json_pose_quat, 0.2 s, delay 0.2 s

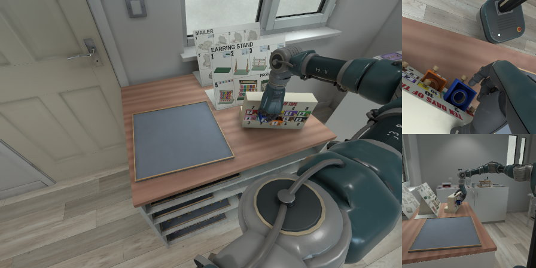R 250 -663 959, 36 -48 -80, -48 64 -60, 53, tips 14 -2 124, 15 88 126, 6 43 74, -10 40 66, -21 39 59. Base. Head -50 48. Camera 100 -65 1422, 43 -51 -74, -77 -64 0
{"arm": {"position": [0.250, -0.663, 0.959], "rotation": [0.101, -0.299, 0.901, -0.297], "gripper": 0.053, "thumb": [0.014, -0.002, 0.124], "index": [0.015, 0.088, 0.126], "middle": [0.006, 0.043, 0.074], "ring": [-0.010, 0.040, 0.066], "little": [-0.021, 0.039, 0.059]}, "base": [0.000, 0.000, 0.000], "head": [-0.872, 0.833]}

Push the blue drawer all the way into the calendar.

{"arm": {"position": [0.251, -0.665, 0.947], "rotation": [0.118, -0.295, 0.884, -0.344], "gripper": 0.041, "thumb": [0.016, 0.011, 0.124], "index": [0.015, 0.089, 0.126], "middle": [0.006, 0.044, 0.074]}}
